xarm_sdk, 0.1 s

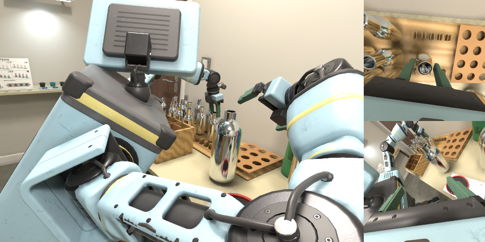R 437 -123 392, -6 88 -48, 84 -22 -50, 110. L 576 573 177, 22 5 -97, 28 -96 1, 48. Base. Camera 127 -632 542, 20 93 -32, 98 -19 8
right.set_servo_cartesian([437.1, -122.5, 392.0, -133.7, -46.1, 38.6])
right.set_gripper_position(850)
left.set_servo_cartesian([576.1, 573.4, 176.6, 179.3, -13.3, 16.4])
left.set_gripper_position(373)
base.move(0.0, 0.0, 0.0)

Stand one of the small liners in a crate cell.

right.set_servo_cartesian([436.8, -122.9, 391.9, -133.7, -46.2, 38.6])
left.set_servo_cartesian([576.1, 573.4, 167.6, 179.2, -13.3, 16.4])
left.set_gripper_position(157)
base.move(-0.1, -0.1, 0.0)
